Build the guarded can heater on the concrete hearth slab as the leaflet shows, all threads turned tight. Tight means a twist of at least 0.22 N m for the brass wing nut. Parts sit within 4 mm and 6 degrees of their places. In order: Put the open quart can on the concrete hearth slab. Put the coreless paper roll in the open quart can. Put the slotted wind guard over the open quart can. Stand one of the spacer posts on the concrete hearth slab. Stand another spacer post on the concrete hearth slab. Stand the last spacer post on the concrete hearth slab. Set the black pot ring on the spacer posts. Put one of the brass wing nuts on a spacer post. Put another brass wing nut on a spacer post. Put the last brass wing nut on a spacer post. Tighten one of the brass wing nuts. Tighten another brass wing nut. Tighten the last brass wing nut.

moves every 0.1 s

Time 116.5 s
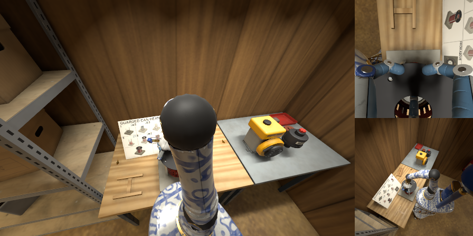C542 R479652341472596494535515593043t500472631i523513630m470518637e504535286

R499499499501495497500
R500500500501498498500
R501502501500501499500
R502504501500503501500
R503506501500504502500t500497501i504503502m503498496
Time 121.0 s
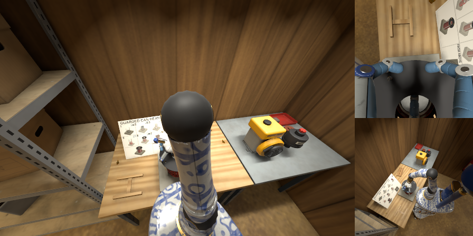C542 R481655341455589496538523590045t500469633i528515633m475516632e504536291

R502506500500499503500m509493492
R502504500500499502500
Ri496501499m507494494
R502502499501500499500
Ri496501498m506495495
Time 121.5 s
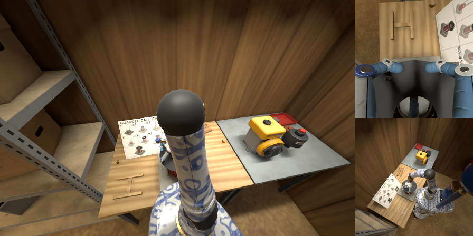C542 R481656341451587495536525590044t500469633i528515633m476514630e502537295

Rm506495496
R503501500i495501498m505496496
R509501501501500501500m505496497
R515500502500500504500m504496497
R519497502500500504500m503497498
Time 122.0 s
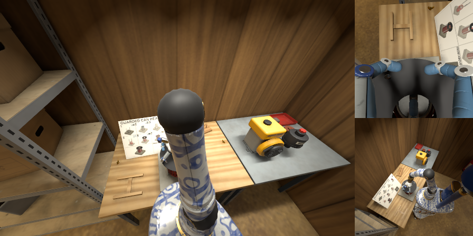C542 R483656342447585495535527589044t500465636i524516632m476513631e503538297

R521492502501499503500t500505498i501500500m503498498
R518481501501498502500t500510496i503499501m502499498
R509470500t500507496m502500498
R500475499t500501498i503499501m497503502
R499482499m495504503
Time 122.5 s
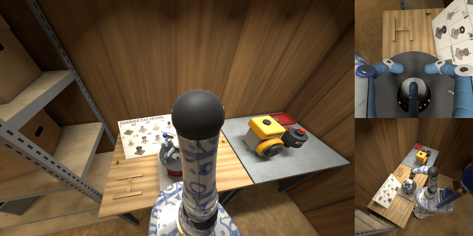C542 R487646342444583496534528590041t500471633i526515632m478512630e510535290

R500491500t500498499i501500500
hold
Rm499501501
hold
hold
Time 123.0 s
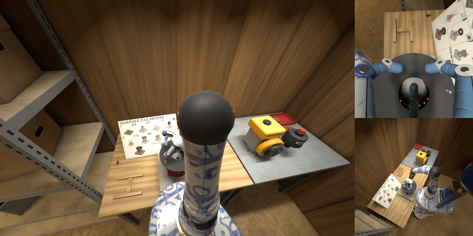C542 R487644342444583495533528590046t500469632i527515633m473516633e512534288

hold
R500499500
hold
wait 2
R490499501500500498500t500496504i505503506m495503506
R479498503500500497500t500494507i506504507m494503507
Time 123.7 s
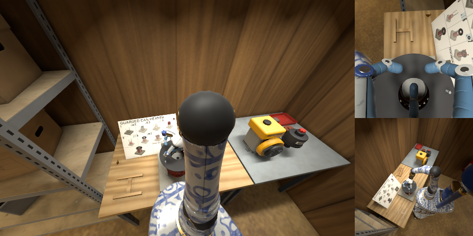C542 R485643342445584495534528590048t500468633i528516634m472516634e512534287

R466499505501500495500t500495506
R456500507501500494500t500496503m498501502
R450501507501500493500t500497502
R449504507502500493500t500499500e472506502
R450509507502500493500t500501499e464509505
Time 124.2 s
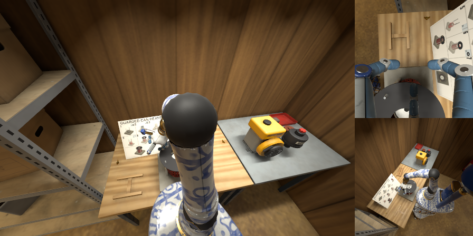C542 R463644346456590496536522590060t500461640i533519639m467519639e503535287

R450514507501500493500
R452520507501500494500t500500501
R453524506502500494500t500499501
R454526506502500493500
R455527507502500493500
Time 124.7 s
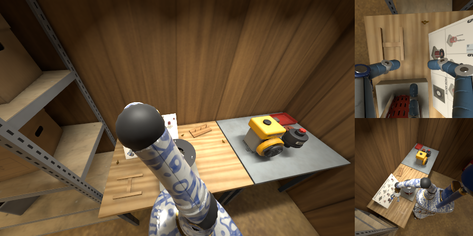C542 R437656349470595497539516591060t500462640i533519639m467519639e479545292

R455527507502499493500
R454527506501499493500
R454527506501500493500
R455527507502500494500e461541501
R455527507502500494500
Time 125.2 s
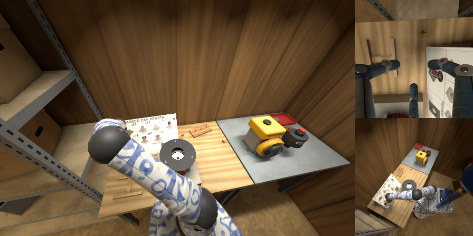C542 R412671353484599498539509592060t500462640i533519639m467519639e456565294

R455528506502500493500
R458531506502499493500
R463535506502499494500
R471539505501500494500
R479540503501500495500
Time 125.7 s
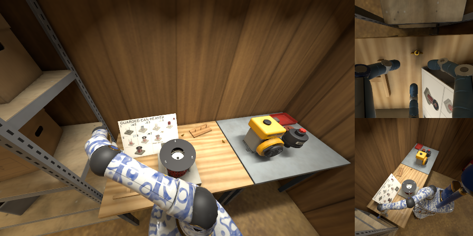C542 R392689356498600499539501592060t500462640i533519639m467519639e442594299

R489532503
R496521501
R499511501
hold
R501500501500500500500
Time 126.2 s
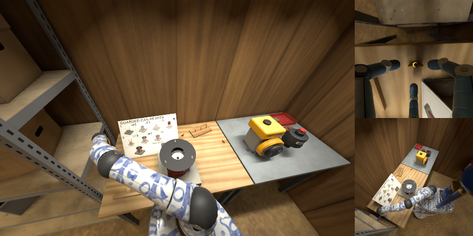C542 R389699356500600500539500592060t500462640i533519639m467519639e440604302

hold
hold
R501508502500499500500t500502498i497498497m502499497
R502516503500498500500t500506494i496497494m504498494
R503520503500498500500t500505494i496497494m504498494
R502520502i496498496m504498496
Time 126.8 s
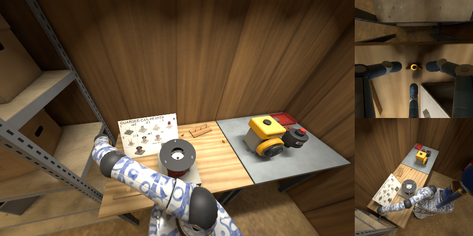C542 R390705358500600500537500593050t500467635i529516634m471517634e441608304

R501518501500499500500i496498498m504497498
R500514501t500501499i496498499m504497499
R500508500t500502499i495497500m505497500
Rt500503499i496497500m504498500
R500500500t500503500i496497500m504498500
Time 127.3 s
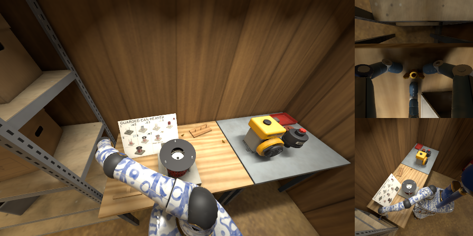C542 R390711358501600500537500593040t500469633i523513633m477513633e441612305

Rt500503500i495497500m505498500
Ri495498500m504498500
Rt500506500i495498500m504498500
Ri495498500m504497500
Rt500505500i496497500m504497500
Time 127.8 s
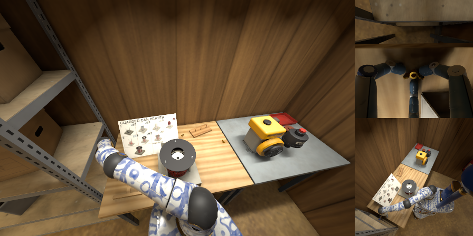C542 R390711358500600500537500593027t500475633i516510633m483510633e441612305

Rt500504500i496497500m504497500
Rt500504500i495497500m505498500
Rt500505500i495497500m505498500
Rt500505500i495497500m505498500
Rt500505499i500500499m500500499
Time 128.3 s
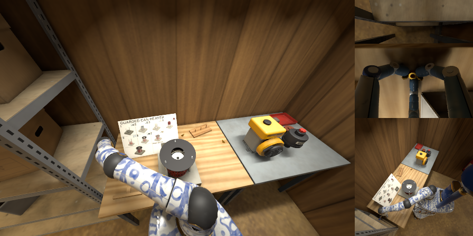C542 R390711358500600500537500593014t500482633i511506633m488507634e441612305

Rt500505499m499500499
R501498500t500505500
R501489500t500500499i497499499m503498498
R504479499t500501498i494497497m507495496
R514469496500499500500i494497497e499466485
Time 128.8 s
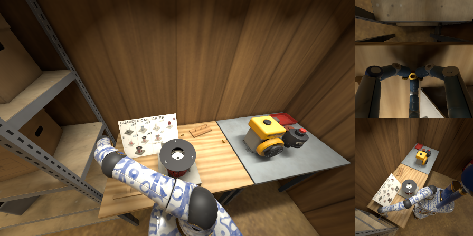C542 R391707358500600500536500593012t500484633i510505632m487508633e441608304

R525462493500498500500t500503498
R534462490500497500500m506497497
R540465489499497499500i496499498
R542466488499497499500
R543466488500497499500
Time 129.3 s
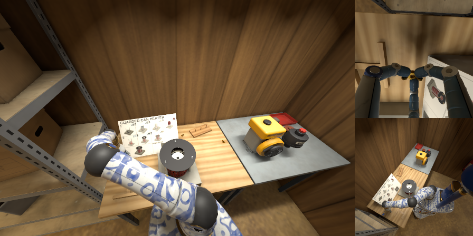C542 R409687353499600500532500595011t500484632i510505632m488508633e446580294

R544466488500497499500
R543467488499497498500
R543467488499497498500e525464485
R543466488499498499500e528466485
R543466488499498499500
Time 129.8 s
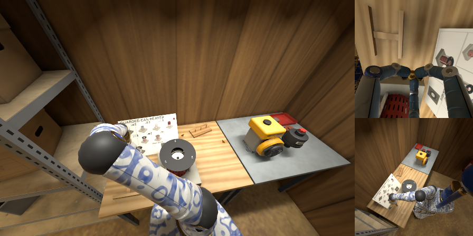C542 R432669346499600501527500596011t500484632i510505632m488508633e461557286

R544467489499497498500
R543467489500497498500
R543468488500497498500i495499498m505496497
R545471488499497499500
R546475488499497499500
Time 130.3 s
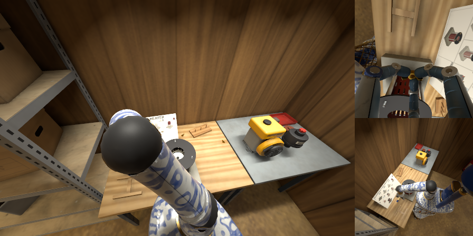C542 R456651339499600501521500598011t500484632i509505632m488507633e484540279

R549483487
R551490487500498498500
R550495487499497498500
R546499488499497498500
R532503492500498499500
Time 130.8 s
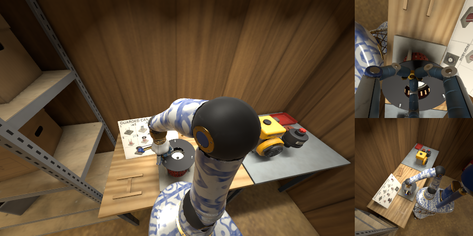C542 R482646332499600500515501599011t500484632i509505632m488507633e522533281

R518504496e524502504
R507503498e508501502
R503501500
R502500500500500499500
hold
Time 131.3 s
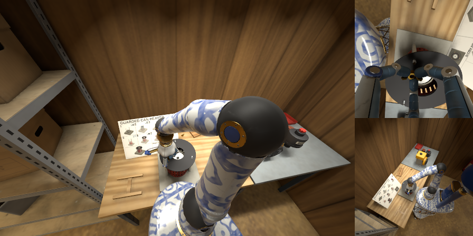C542 R487647331500600500515500599011t500484632i509505632m488507633e529534282

hold
hold
R492503500
R485507499
R488507499
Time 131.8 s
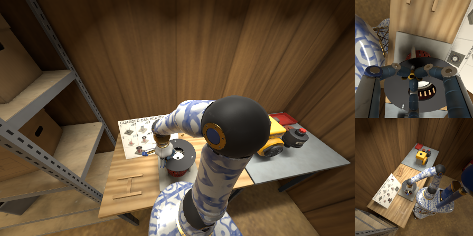C542 R483649330501600500515500599011t500484632i509505632m488507633e522533282

R496505500
R502504501
R502505501
R500506500
R500506499
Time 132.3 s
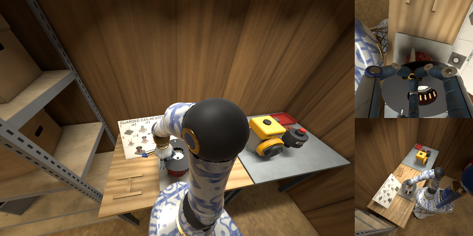C542 R483652330500600500515500599011t500484632i509505632m488507633e514533280

hold
R500501500t500502499m505495496
hold
hold
R500499500i497500498m504497497
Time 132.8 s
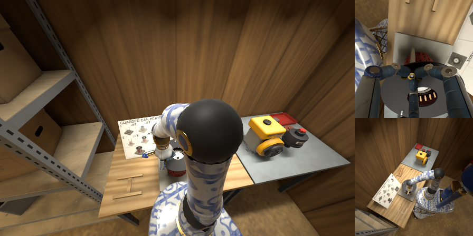C542 R483653330500600500515500599011t500484633i509505632m487507633e512533280

Rt500501499i499500499m502499499
R500499500t500499500i501500500m500501500
R500497500i501501500m499501500
R500490500t500498500i502501500m498501500
R500484500t500497500i502502500m498501500e540501511
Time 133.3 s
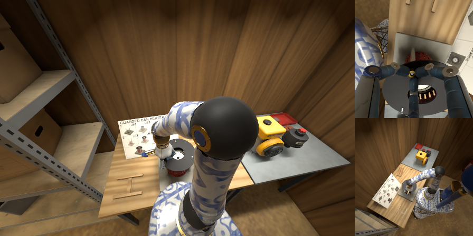C542 R483650330500600500515500599015t500482633i511506632m486508634e518533281

R501482501t500494500i507504500m495503500e538502509
R501483500i509505500m494503499
R500489500
Ri504503500m498501499
hold
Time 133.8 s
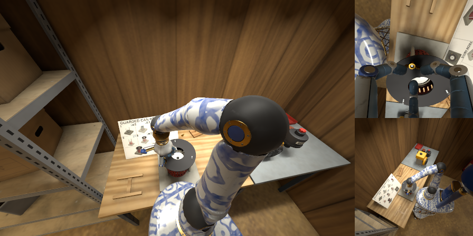C542 R483644330500600500515500599030t500477633i520511632m480511633e530534283

hold
R507498504500502500500t500498500i502501500m498501500
R515496510500504500500t500493500i507504500m493504500
R527497517500506500500t500489503i511507505m489507505
R537499524500509500500t500488507i511507507m489507507e511502500
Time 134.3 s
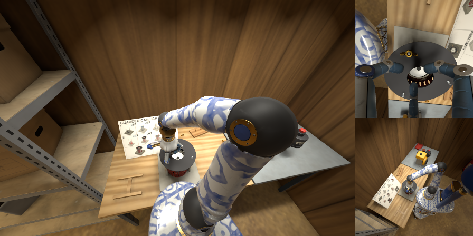C542 R492643336500600500522500598047t500468634i527516635m473516635e533535283

R543500528500510500500t500492506e508502502
R545500529500510499500e503501503
R545500529500510499500t500497502e503502507
R545501529501510499500t500499500e510504511
R546501529501511499500
